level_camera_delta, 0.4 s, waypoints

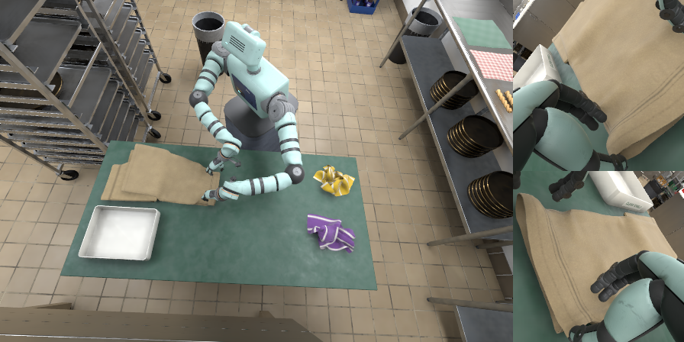R -136 1088 507, 0 100 1, -91 0 -41, 40, tips 13 13 105, 17 66 106, 3 66 105. L -142 1085 359, 0 100 0, 100 0 -7, 39, tips 13 -13 104, 18 -65 105, 4 -66 105. Base. Camera 1147, 6 90 43, 100 -7 0

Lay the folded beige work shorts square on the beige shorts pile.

R501543488479502502500t500500500i500500500m500500500 L500546498501499511501t500501500i500500500m500500500 B500500500
